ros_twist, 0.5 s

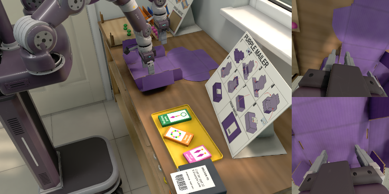R 485 12 32, 6 0 -100, 1 -100 0, 90. L 615 151 100, 6 0 -100, 0 -100 0, 31. Base. Camera 180 -1038 793, 20 74 -65, 95 -31 -7

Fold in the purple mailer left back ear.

right_twist: {linear: {x: 0.008, y: -0.008, z: -0.044}, angular: {x: 0.00, y: 0.00, z: 0.00}}
right_gripper: {position: 0.090}
left_twist: {linear: {x: 0.006, y: -0.003, z: -0.066}, angular: {x: 0.01, y: -0.01, z: 0.00}}
left_gripper: {position: 0.025}
cmd_vel: {linear: {x: 0.000, y: 0.000}, angular: {z: 0.000}}
